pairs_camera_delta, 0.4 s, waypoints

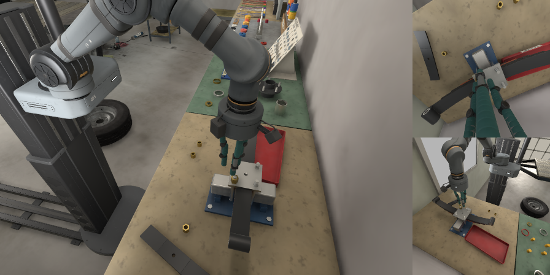R 71 75 618, -2 73 68, -7 -68 73, 30. Base. Camera 669, 2 -73 -68

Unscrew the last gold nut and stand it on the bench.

position x=+11 y=+35 z=+6 rotation rx=-0.9 ry=+11.7 rz=+10.7
